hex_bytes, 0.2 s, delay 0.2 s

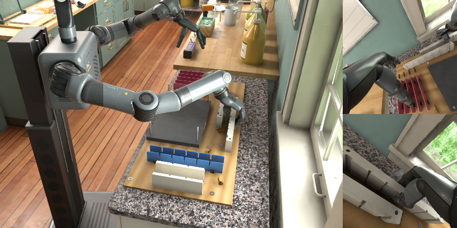R 276 820 1202, -1 100 0, 97 1 -23, 18, tips 16 27 123, 25 61 124, 6 62 124, -14 62 120. L 95 593 1507, 0 100 0, -100 0 2, 96, tips 17 13 122, 29 -106 123, 6 -107 125, -18 -107 121. Base. Camera 874, 0 55 84, 100 0 0

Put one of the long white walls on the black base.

7F97EC5C6800800800F90800800800800800800800800800800800800800800800800800800000800800800800800800800800800800800800800800800
